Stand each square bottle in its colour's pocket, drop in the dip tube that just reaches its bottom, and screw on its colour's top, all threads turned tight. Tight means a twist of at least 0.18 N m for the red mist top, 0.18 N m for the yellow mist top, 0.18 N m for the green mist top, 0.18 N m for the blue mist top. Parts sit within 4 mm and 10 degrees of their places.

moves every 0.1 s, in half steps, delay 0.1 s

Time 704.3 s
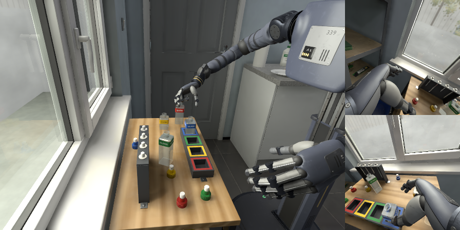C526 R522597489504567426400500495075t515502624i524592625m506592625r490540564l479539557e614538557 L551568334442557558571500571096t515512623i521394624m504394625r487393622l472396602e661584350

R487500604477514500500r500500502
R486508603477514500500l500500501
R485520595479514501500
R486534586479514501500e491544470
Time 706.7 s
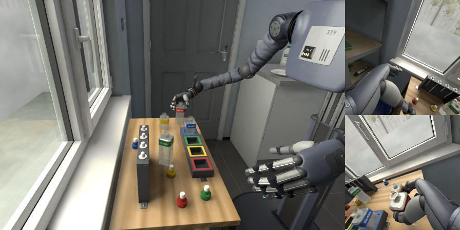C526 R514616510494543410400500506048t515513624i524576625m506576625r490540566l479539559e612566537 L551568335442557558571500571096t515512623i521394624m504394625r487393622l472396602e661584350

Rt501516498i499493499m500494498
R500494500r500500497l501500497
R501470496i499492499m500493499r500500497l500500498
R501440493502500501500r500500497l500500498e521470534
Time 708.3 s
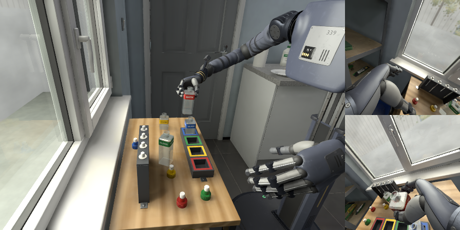C526 R523581467500547412400497498045t515515624i524575625m506575625r490542556l478541551e607538556 L551568334442557558571500571096t515512623i521394624m504394625r487393622l472396602e661584350

R506500469
R506498469502498501500
R505500471
R506498469499498502500
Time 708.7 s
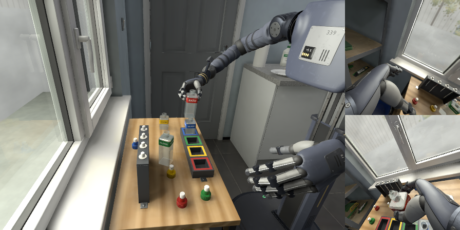C526 R524581459501547412400496497045t515515624i524575625m506575625r490543556l478541551e599532556 L551568335442557558571500571096t515512623i521394624m504394625r487393622l472396602e661584350

R507498468
R510500462502498501500
R509500453
R509502449
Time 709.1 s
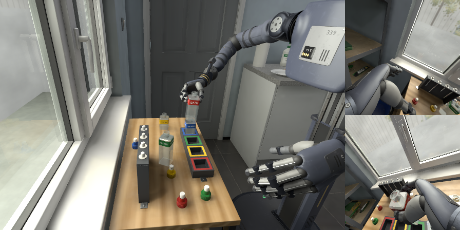C526 R526581451501547412400495496045t515515624i524575625m506575625r490543556l478541551e589528554 L551568335442557558571500571096t515512623i521394624m504394625r487393622l472396602e661584350

R512502439503498500500
R517500420502496501500
R521500402502494501500
R520504396503494502500
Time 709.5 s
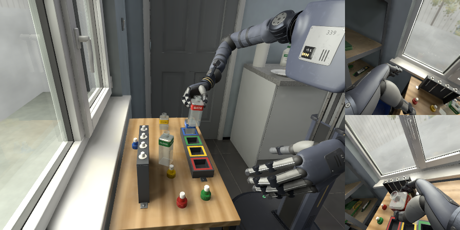C526 R529581436503548412400495494045t515515624i524575625m506575625r490543556l478541551e578533546 L551568335442557558571500571096t515512623i521394624m504394625r487393622l472396602e661584350

R519510398503496502500
R520530406503496502500
R518552422502496501500
R512572446502496501500
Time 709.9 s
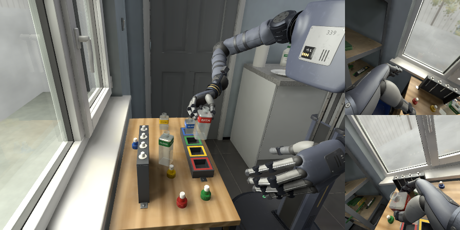C526 R533586414505550413401493490045t515515624i524575625m506575625r490543556l478541551e567544532 L551568334442557558571500571096t515512623i521394624m504394625r487393622l472396602e661584350

R506580469
R504570485
R502552494
R500526500
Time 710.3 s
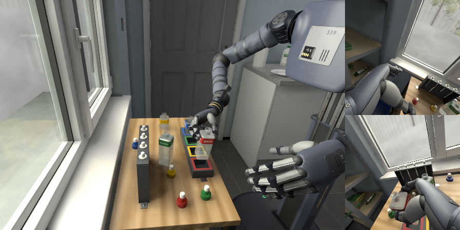C526 R534602408506550414401493489045t515515624i524575625m506575625r490543556l478541551e570554525 L551568335442557558571500571096t515512623i521394624m504394625r487393622l472396602e661584349

R502508501
R500500500
hold
hold
R498500499497502498500
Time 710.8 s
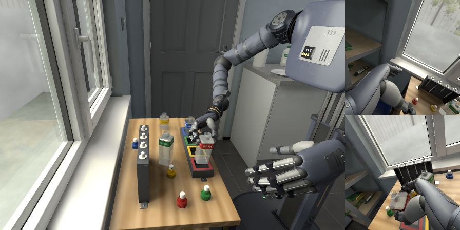C526 R534604408506550414401493489045t515515624i524575625m506575625r490543556l478541551e571555525 L551568335442557558571500571096t515512623i521394624m504394625r487393622l472396602e661584349

R497504498495502496500
R500510497497502498500
R500514500
R500514500
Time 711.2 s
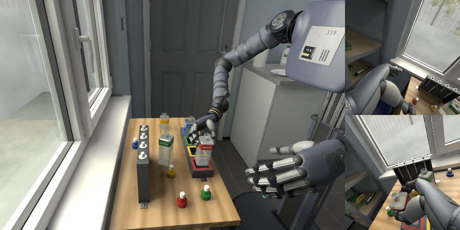C526 R534606407506548413401494491045t515515624i524575625m506575625r490543556l478541551e573557524 L551568334442557558571500571096t515512623i521394624m504394625r487393622l472396602e661584350

R503510500t502514498
R505506497497500498500
R504506495495500496500
R499510502493500492500
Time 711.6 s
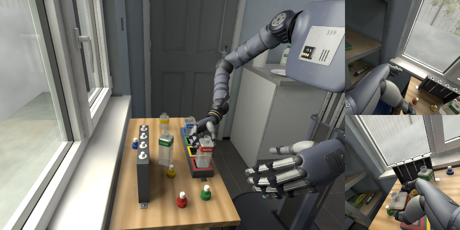C526 R534608406506546412401495491045t516515624i524575625m506575625r490543556l478541551e574559523 L551568335442557558571500571096t515512623i521394624m504394625r487393622l472396602e661584350

R492516507493500489500
R494526508495500491500
R495532506495500494500
R495522503
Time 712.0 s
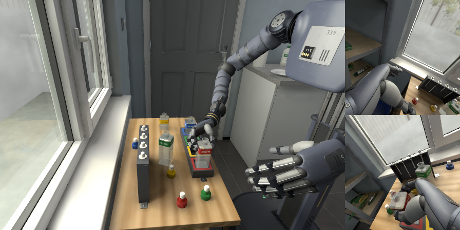C526 R533612408509541409400501491044t516516624i524575625m506575625r490543556l478541551e579563522 L551568335442557558571500571096t515512623i521394624m504394625r487393622l472396602e661584350

R498516503
hold
hold
hold
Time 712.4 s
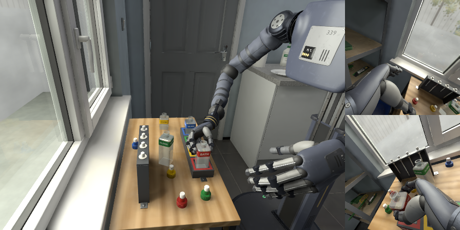C526 R532614408509541409400501491044t516516624i524575625m506575625r490543556l478541551e581565522 L551568335442557558571500571096t515512623i521394624m504394625r487393622l472396602e661584349

hold
Li499500500m500510500r500504501
Li497500500m500534493r500524499l501512505
Li495500500m501554471r501557481l504543504
Li495500500m502547457r502558455l507562480
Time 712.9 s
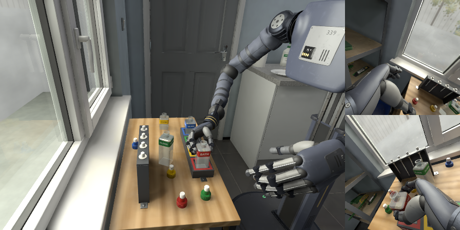C526 R533614408509541409400501491044t516516624i524575625m506575625r490543556l478541551e581565522 L551568335442557558571500571083t515512623i518395624m505432615r487426618l473415609e661584350

Lm502524463r503535451l505547456
Lm501507482r501509470l502519458
Lm500502493l500501480
Lm500500495r500500495l501499493
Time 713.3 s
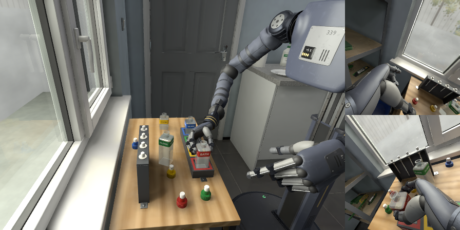C526 R533614408509541409400501491044t516516624i524575625m506575625r490543556l478541551e581565522 L551568335442557558571500571072t515512623i515395624m506457578r490460570l478462563e661584350

R500500500501500498500t500510499i499494499m500495499 Lt500495502i500510502r500499496l501499497
Rt500503500i500498500m500499500 Lt500488502i500517502
R500500500500500497500t500499500i500501500m500501500 Lt500489501i500515501l500500499
Rt500498500i500502500m500502500 Lt500489500i500511500r500500499
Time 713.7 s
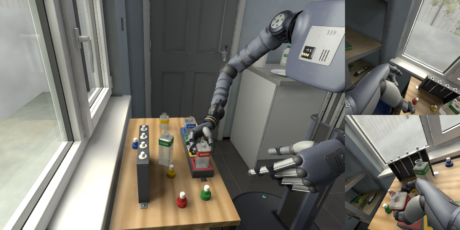C526 R533614408509541409400503491047t515514624i524576626m507576625r490543556l478541551e580565522 L551568335442557558571500571054t515502625i515410626m506456574r490460567l479461560e661584350

Rt500497500i500504500m500503500 Lt500490500i500511500
Rt501496500i500505500m500505500 Lt500489500i500511500
R499494504t500494500i500508500m500508500r500500503l501498503 L495500503t500489500i500511500
R498474516500500503500t500496500r500498506l501498505 L474508510500504500500t500491500i500505500
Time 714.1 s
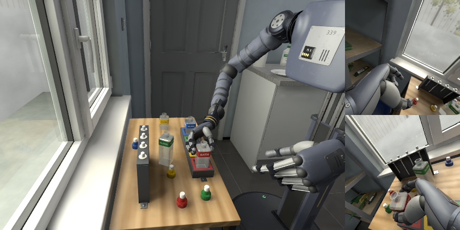C526 R533614408510541409400503491058t516509624i524582626m507582625r490543557l478541552e579564522 L551568335442557558571500571034t515489625i515424626m506456574r490460566l479461560e660584350

R495454532r500497507l500499504 L451518520500508500500t500491500i500505500
R489444553502498501500l500500502 L431524530500510500500t500502500
R483446570r500500502l500500502 L419526536500510500500t500491498i501514497m500500498r500500499l500500499
R474462582504498501500r500500502 L416526539500510500500t500496500i500501500m500501500r501500500l501500500
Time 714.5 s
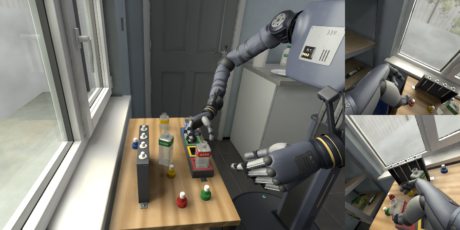C526 R530603420509542410400502491063t516507624i524585626m507586625r490541564l478539556e578553533 L537573341446557562576499565024t515483624i515432625m506456574r490460566l478461560e649585349

R469480588506496502500t499501500r500500502l500500502 L416528539499512502500t500495500m500500501r500500501
R468488589506494502500 L415528538499512502500m500500501
R469492592506496502500l501500502 L415528538500510500500e433486491
R467492594506496502500 L415528538500510500500e437480484
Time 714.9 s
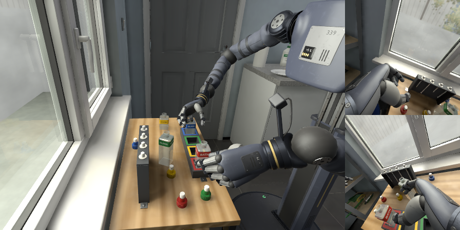C526 R523599440511547412401500488063t515508624i524585626m507586625r490541566l478539558e586548543 L518580350452557567581500558020t515478624i515429626m506457574r490460567l479461560e634583349

R467492594507496501500 L416528536500510500500r500500499
R467490591506496502500e530490521 L415528538500512500500e429474487
R464490591506496502500 L414528539500512500500e428468485
R464490591506496502500 L415528535499510502500e427466493
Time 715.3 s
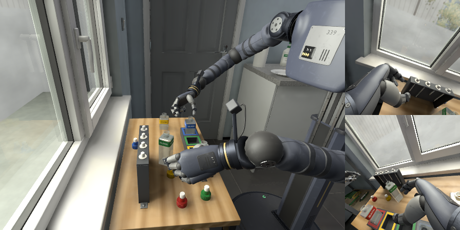C526 R516598460514552416401500484063t515508624i524585626m507586625r490541566l479539559e594546548 L500586359459557571587500550020t515478624i515429626m506457574r490460566l479461560e619577346

R467490591506496502500 L422526535499510502500e429460490
R468492589506496502500 L438520528500508500500e440460486
R469492585506496502500 L456514517500504500500e456468488
R477492568504498501500 L477508507500502500500
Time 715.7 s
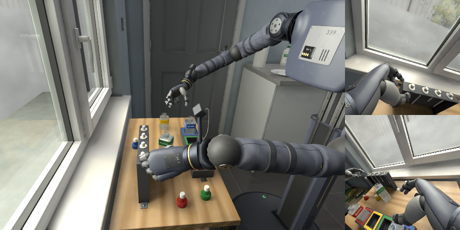C526 R509596481516556418402500481063t515508624i524585626m507586625r490541566l479539559e595543550 L486591365464557573590500544020t515478624i515429626m506457574r490460566l479461560e605569344

R483494548504498501500
R492498524
R498498506
hold
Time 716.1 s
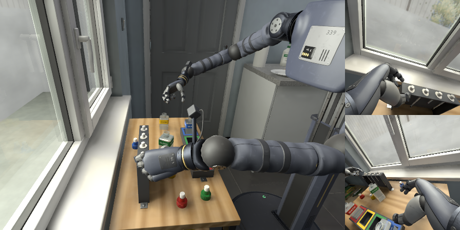C526 R507595487516557420402500480063t515508624i524585626m507586625r490541566l479539559e595542551 L485591365464557573590500544020t515478624i515429626m506457574r490460566l479461560e604568344

hold
L492506517t500495500i500506500
L484512533
L482514536t500495500i500506500
L485514529t499495500i500506500
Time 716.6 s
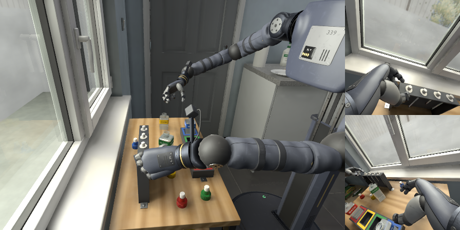C526 R507595487516557420402500480063t515508624i524585626m507586625r490541566l479539559e595542551 L483593370464557574590500544013t515473624i515434626m506457574r490460566l479461560e602568348

L492508517i500506500
Lt500496500i501507500
Lt500495500i501507500
Lt500495500i501507500
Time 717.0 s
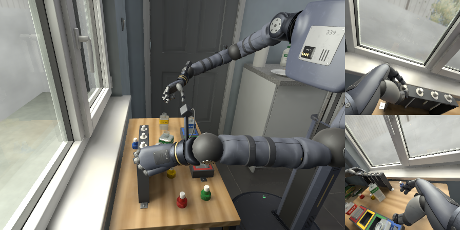C526 R507595487516557420402500480063t515508624i524585626m507586625r490541566l479539559e595542551 L481594373464557573590500544004t515468625i516441626m506457574r490460566l479461560e601568349

Lt500495500i500502499
Lt501496499i501507498
Lt501493497i502511495m500500497r500500498l500500498
Lt501488495i502513494r500500497l500500497
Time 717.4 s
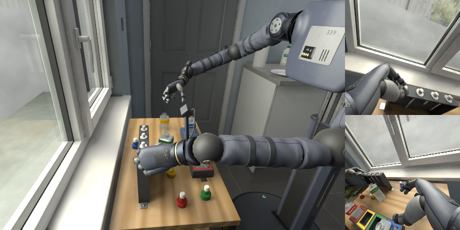C526 R507595487516557420402500480063t515508624i524585626m507586625r490541566l479539559e595542551 L481594373464557573590500544001t515467625i516445626m506457574r490460566l479461560e601568349

Li502512495m500500497r500500497
L500496500t501491497i501508497m500500497r500500497l501500497
L501470498t501495499i501505498m500500497r500500497e501496486
L501436498i501506498m500500497r500500497l500499498e501488470
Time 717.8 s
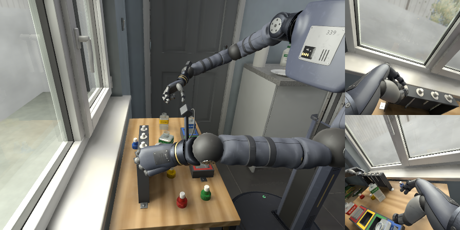C526 R507595487516557420402500480063t515508624i524585626m507586625r490541566l479539559e595542551 L481594373464557573590500544001t515466624i516444626m506456570r490460562l479461556e601567348

L501414498m500500497r500499498e496482469
L500404500l500499499e490480477
L500400503i501507498r500499499
L502402504t501493498r500499499
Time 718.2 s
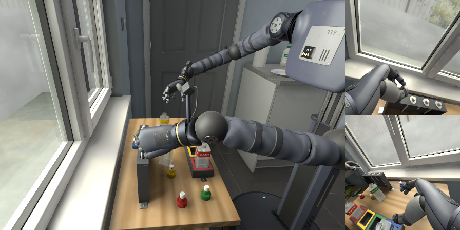C526 R507595487516557420402500480063t515508624i524585626m507586625r490541566l479539559e595542551 L481574373463557573590500544002t515467624i516444626m506456567r490459560l479460554e599563343

L510418523500504500500t501494498i501507497m500499499l500499499
L521442547500508500500t500495498i501505498m500499498r499499498l500499498
L533476574500512500500t499501501i499499501m500500508r500501507l500502506
L541504590500514500500t500500502i500499502e512516507
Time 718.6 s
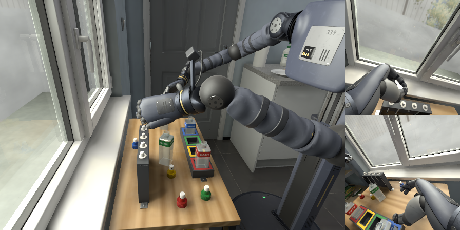C526 R507595487516557420402500480063t515508624i524585626m507586625r490541566l479539559e595542551 L484559380466558574591500541000t515462623i517450624m506456565r490458558l478459553e598562343

L543516597500516500500t500499501i500500501e514514501
L545518596500516500500t500496500e512514507
L545518596502516501500t500495500e509508505
R500500500 L533514574503512500500t500495500e503504502
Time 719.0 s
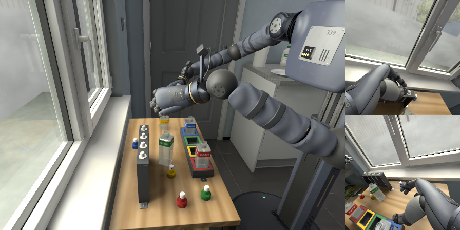C526 R507595487516557420402500480063t515508624i524585626m507586625r490541566l479539559e595542551 L495562402475558578595500530000t515461624i517448626m506456574r490460566l478461559e600565344

L515506532501506498500t501496498i501506498r500500499e500502503
Lt501495498m500500497r500500497l501499498
Ll501500497
L501500498m500500497r500500497l501500497
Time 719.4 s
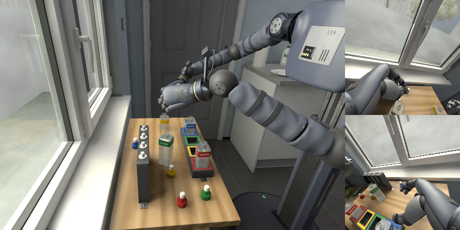C526 R507595487516557420402500480063t515508624i524585626m507586625r490541566l479539559e595542551 L498563409479557579596500526000t515460624i517449625m506456572r490460564l479461558e600566345

Lm500500497r500499498l500499498
hold
Lt500496499i500504499r499499499l500499499
L496506492500498500500t500497499i500503499
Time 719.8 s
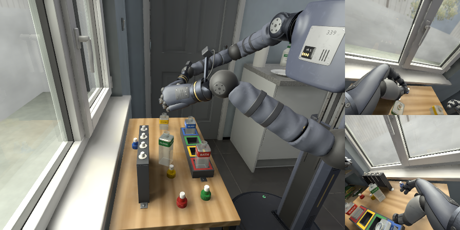C526 R507595487516557420402500480063t515508624i524585626m507586625r490541566l479539559e595542551 L498563409479557579596500526000t515460624i517449625m506456569r490459562l479460556e601566345

L491518473500496500500t500505500i500494501m500500502r500500501l500501501
L487530452500494500500t500515500i499482501m500500504r500500502l500501503
L483540434500492500500t500518500i498477501m500500505r500499503l500501504
L479548426500490500500i498481499r500500502
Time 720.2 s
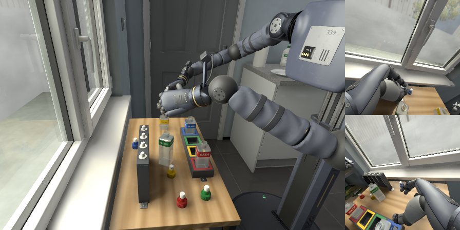C526 R507595487516557420402500480063t515508624i524585626m507586625r490541566l479539559e595542551 L496568401476557578596500530007t515470625i516439627m506456572r490459563l478461557e603566342

L479550423500490500500i499491499r500500502
L479550423500490500500r500501501
L478550422500490500500r500501501
L478548422500490500500r500501501
